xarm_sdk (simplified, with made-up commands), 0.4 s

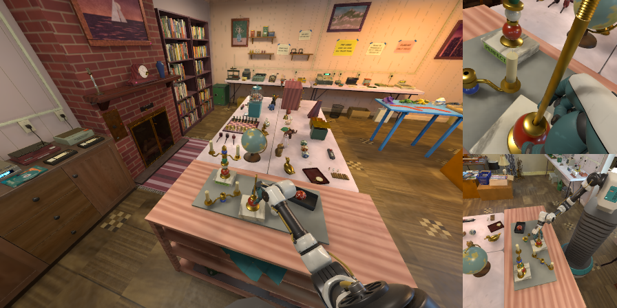R 518 -349 898, 14 38 -91, 94 -35 0, 30, tips 15 16 124, 15 78 125, 6 43 68, -10 41 61, -22 40 55. Base. Camera 73 -38 1556, 75 -31 -58, -38 -93 0
arm.set_servo_cartesian([517.9, -349.3, 897.5, -179.9, -23.9, 69.8])
arm.set_gripper_position(265)
arm.move_thumb(14.8, 15.7, 124.2)
arm.move_index(15.0, 77.8, 125.2)
arm.move_middle(6.3, 43.5, 68.3)
arm.move_ring(-9.8, 40.7, 60.7)
arm.move_little(-21.9, 40.3, 54.6)
base.move(0.0, 0.0, 0.0)

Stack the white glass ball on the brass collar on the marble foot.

arm.set_servo_cartesian([507.0, -376.8, 900.4, -179.9, -23.9, 69.8])
arm.set_gripper_position(317)
arm.move_thumb(14.8, 9.3, 124.2)
arm.move_index(14.8, 84.0, 125.2)
arm.move_middle(6.3, 43.7, 73.8)
arm.move_ring(-9.8, 40.4, 64.9)
arm.move_little(-21.9, 40.3, 57.6)
base.move(0.0, -0.1, 0.0)
